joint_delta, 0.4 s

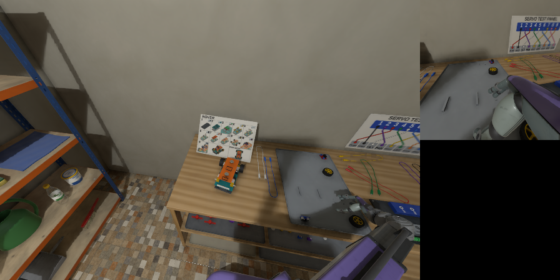R joints 56 76 131 54 -62 -33, 550 -426 895, 31 54 -78, 87 -49 1, 76, tips 15 2 122, 24 93 122, 6 93 123, -8 32 78, -19 32 71. Torso joints 691. Base. Camera 39 183 1680, 75 13 -65, 17 -99 0

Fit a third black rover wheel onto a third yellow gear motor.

R560506543465501481499t500500500i500499500r500500500l500500500 B500500500
